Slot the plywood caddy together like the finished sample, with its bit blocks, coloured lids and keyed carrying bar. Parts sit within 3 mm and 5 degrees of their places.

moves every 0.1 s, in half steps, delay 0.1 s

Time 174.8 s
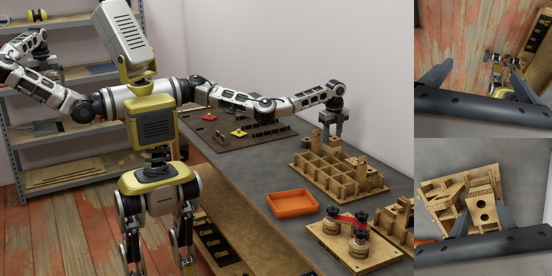C524 R615692652500600501592499539047e545649634 L328630671500600500591500541110e322588600

R500538502
R500540502500500500500
R500538502
R500532500
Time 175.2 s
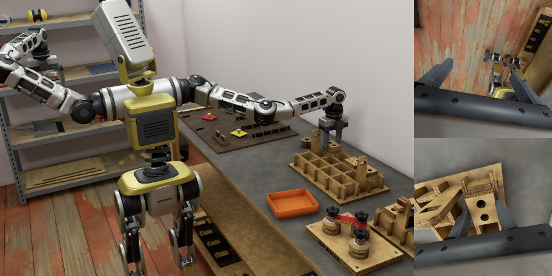C524 R615700653500600500592500539047e545652636 L328630671500600500591500541110e322588600

R500518500
hold
hold
hold
hold
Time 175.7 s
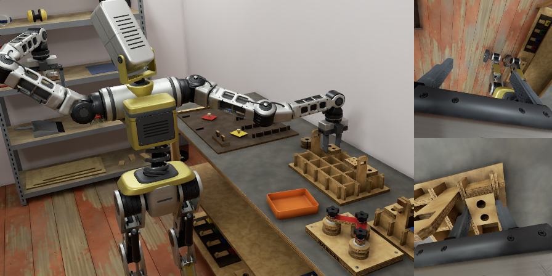C524 R615703653500600500592500540047e545653637 L328630671500600500591500541110e322588600

R500502500500500500512
hold
hold
hold
R500494500
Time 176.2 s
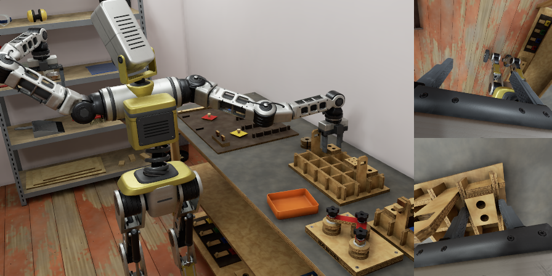C524 R615704653500600500592500540059e545653636 L328630671500600500591500541110e322588600

R500480500
R500458500
R500428500e506470496
R500404502500500502504e510458505
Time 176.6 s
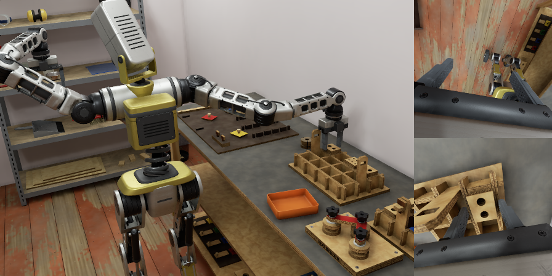C524 R615699653500600500592500540059e545651636 L328630671500600500591500541110e322588600

R500392502
R498390508500502500500
R486404533502508500500
R476428565504516502500
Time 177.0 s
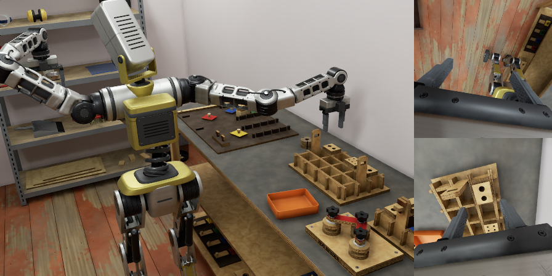C524 R615677653500600500592500539063e547640637 L328630671500600500591500541110e322588600

R469468590504522502500
R464500604504526500500e504500506
R462516612506528502500e498486500
R460518610508528502500e504480506
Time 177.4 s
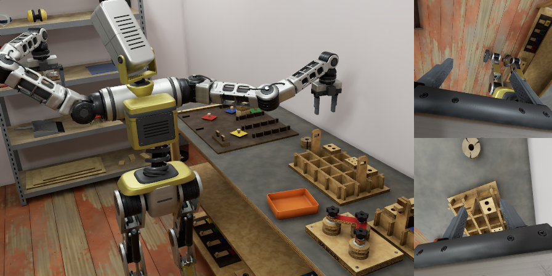C524 R609668671500600502597500525063e548638639 L328630671500600500591500541110e322588600

R460518612508528502500
R460520612508528502500
R462518612506528500500
R460518610506528500500e511518547
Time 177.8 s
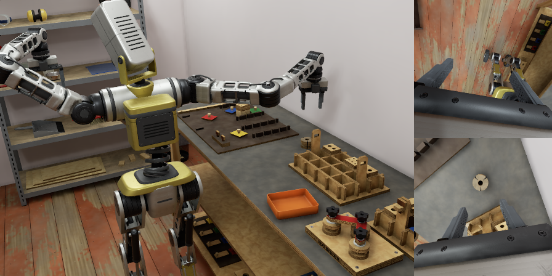C524 R601671692499600507600500507063e550636643 L328630671500600500591500541110e322588600

R456516610508528498500e510518545
R454516608508528498500e509514549
R452516606506528500500e507510552
R448516605506528498500e507504556
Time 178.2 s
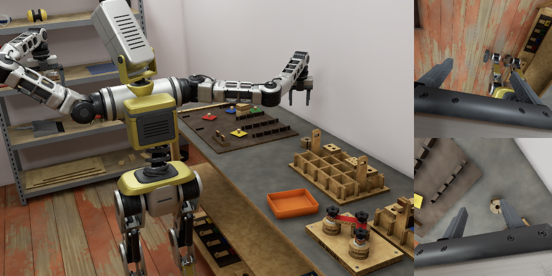C524 R591676718502599512599500484063e552639653 L328630671500600500591500541110e322588600

R444516601506528498500e503502550
R441516599506528498500e501500552
R439516597506528498500e499496556
R437516595506528498500e497494560
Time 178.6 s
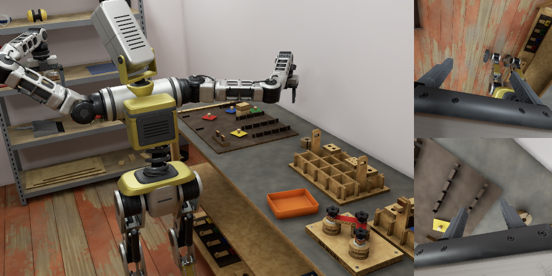C524 R579679740506599515593500464063e553640665 L328630671500600500591500541110e322588600

R433516592506530496500e494490566
R429516590506530496500e490490570
R427516588506528496500
R427516588506528496500
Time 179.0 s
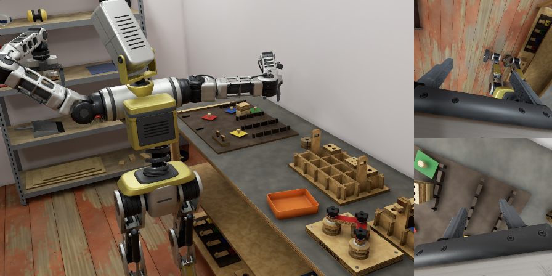C524 R564683760512598517584500445063e551638679 L328630671500600500591500541110e322588600

R427516586504528496500
R427516588504528496500
R427516588506528496500
R427518586506528496500
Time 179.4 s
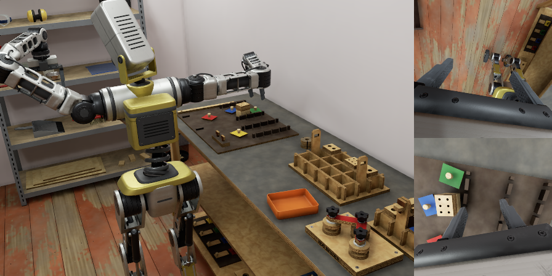C524 R548686779518597517570500429063e545635698 L328630671500600500591500541110e322588600

R434522578504526496500
R442528567502522496500
R466534540
R489534513502504498500
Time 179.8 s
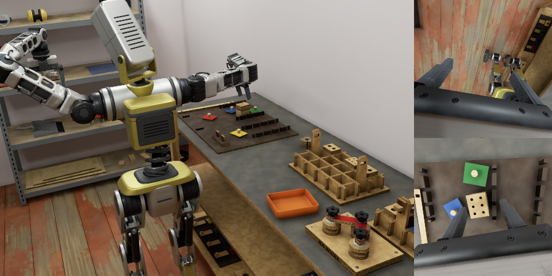C524 R534691796524596516556500417063e533634716 L328630671500600500591500541110e322588600

R502522500
hold
hold
hold
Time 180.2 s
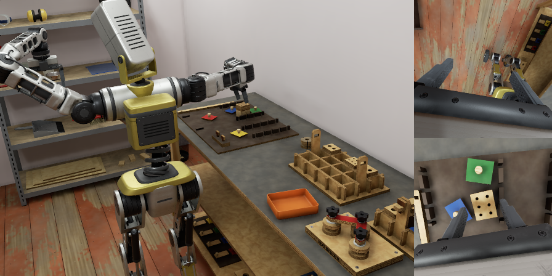C524 R533696797525595516554500416063e531635718 L328630671500600500591500541110e322588600

R500508498500498502500
R500520498e500498500 Le500500502
R502530498
R500532500
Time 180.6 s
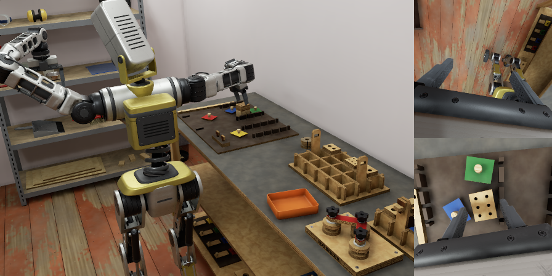C524 R533699797524596516555501416063e531635718 L328630671500600500591500541110e322588600

R500526498
R500512500500500500460
R500504500500500500460
R500502500498500500460
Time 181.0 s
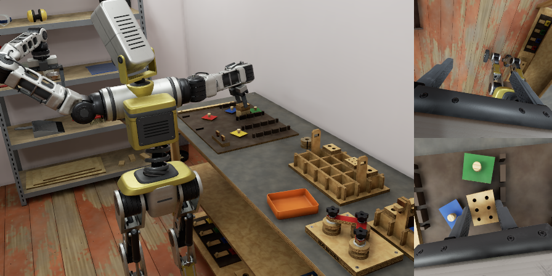C524 R533703797524596516555501416047e530636718 L328630671500600500591500541110e322588600

R500502500498500500490
R500498500500500500490
R500482500500500500490
R500458500
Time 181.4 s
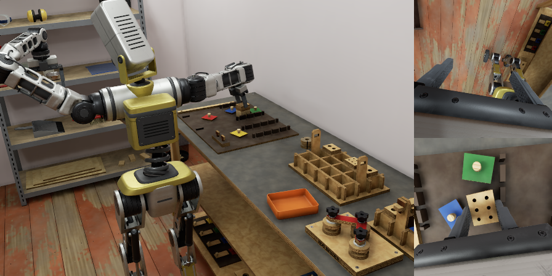C524 R533703797524596516555500416047e530636718 L328630671500600500591500541110e322588600

R498428498
R502404496
R515394485500506500500
R528398467500512500500
